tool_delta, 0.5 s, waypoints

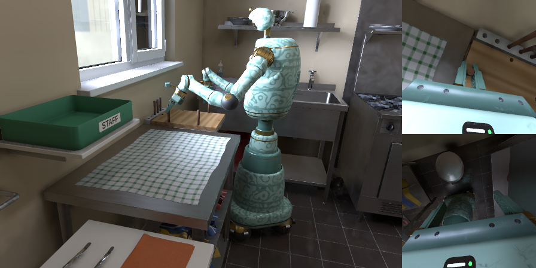R 57 513 2185, 0 100 0, 26 0 97, 110. L -185 449 1637, -56 83 6, 8 -1 100, 13. Base. Camera 1413, 1 34 94, 100 -3 0

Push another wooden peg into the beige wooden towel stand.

R500500500 L492500512500501501487 B500500500
